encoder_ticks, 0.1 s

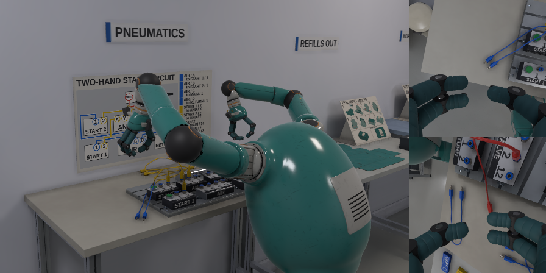R joints 120 78 -73 101 129 -112 48, 400 -244 1024, -43 1 -90, 89 18 -42, 21, tips 0 -19 129, 12 18 131, -12 19 130. L joints 106 129 -48 121 -61 95 -63, 346 421 1101, 28 0 -96, 0 -100 0, 21, tips 0 20 130, 12 -19 131, -12 -18 130. Torso joints 392. Base. Camera -710 1297 1489, 64 -73 -24, -75 -66 2
3410,2935,1214,3202,3515,771,2592,21,0,-19,129,12,18,131,-12,19,130,3249,3518,1497,3422,1358,3129,1330,21,0,20,130,12,-19,131,-12,-18,130,392,0,0,2048

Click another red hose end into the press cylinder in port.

3416,2974,1195,3352,3412,805,2715,21,0,-19,129,12,19,131,-12,19,130,3249,3518,1496,3422,1357,3128,1330,21,0,20,130,12,-19,131,-12,-17,130,392,0,0,2048
